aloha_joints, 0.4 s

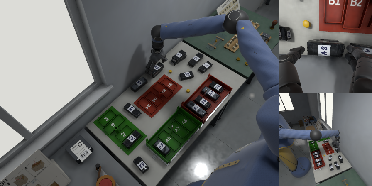R joints 96 31 -119 73 -64 10 38, 938 -294 72, 5 0 -100, -11 99 0, 132, tips 0 -78 177, 15 76 178, -15 77 179. Torso joints 752. Base. Camera 153 425 1402, 44 -31 -84, -64 -76 -6
[1.677, 0.537, -2.079, 1.272, -1.118, 0.177, 0.659, 0.87, 0.000, -0.078, 0.177, 0.015, 0.076, 0.178, -0.015, 0.077, 0.179, 0.752, 0.000, 0.000, 0.000]

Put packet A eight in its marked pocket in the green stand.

[1.661, 0.533, -2.079, 1.262, -1.107, 0.169, 0.656, 0.71, 0.000, -0.070, 0.178, 0.015, 0.071, 0.179, -0.015, 0.071, 0.179, 0.752, 0.000, 0.000, 0.000]
